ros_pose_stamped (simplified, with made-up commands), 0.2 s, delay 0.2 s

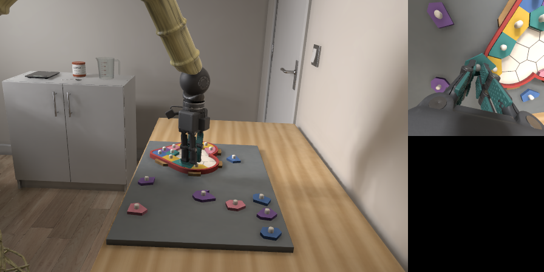R 696 -330 886, -1 0 -100, 89 45 -1, 11. Base. Camera 164 -1203 1310, 52 79 -33, 84 -54 4
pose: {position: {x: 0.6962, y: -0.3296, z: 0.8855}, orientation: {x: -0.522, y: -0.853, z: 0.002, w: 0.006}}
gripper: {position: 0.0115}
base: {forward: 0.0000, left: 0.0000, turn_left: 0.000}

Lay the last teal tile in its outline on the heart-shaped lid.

pose: {position: {x: 0.7701, y: -0.3081, z: 0.8785}, orientation: {x: -0.633, y: -0.774, z: -0.001, w: 0.002}}
gripper: {position: 0.0000}
base: {forward: 0.0002, left: 0.0001, turn_left: 0.000}
